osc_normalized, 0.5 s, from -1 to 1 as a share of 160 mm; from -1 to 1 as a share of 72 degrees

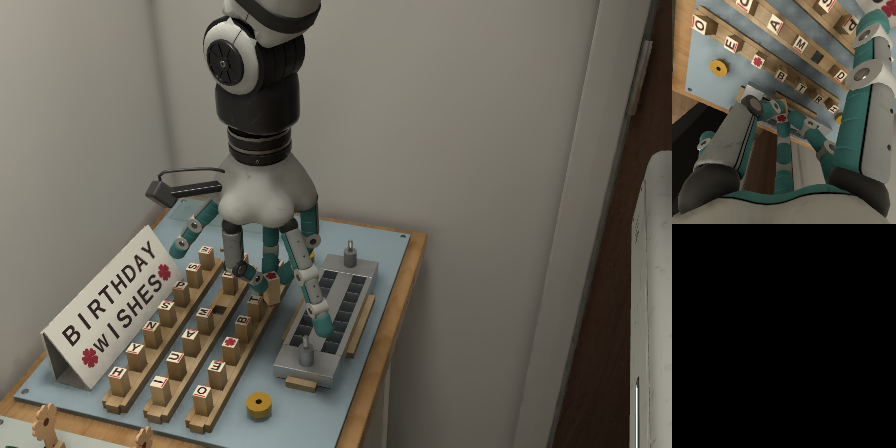R 501 -143 92, 0 0 -100, -34 -94 0, 11, tips 0 -13 146, 102 -34 138, 7 10 146, -9 12 147, -102 -34 138. Base. Camera 234 445 597, 25 -78 -57, -95 -31 0

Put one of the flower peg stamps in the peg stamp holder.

[-0.383, 0.092, -0.024, 0.001, 0.002, 0.546, 1.00, 0.000, 0.000, 0.000, -0.002, 0.004, -0.003, 0.000, 0.000, 0.000, 0.000, 0.000, 0.000, 0.002, 0.004, -0.003, 0.000, 0.000, 0.000]
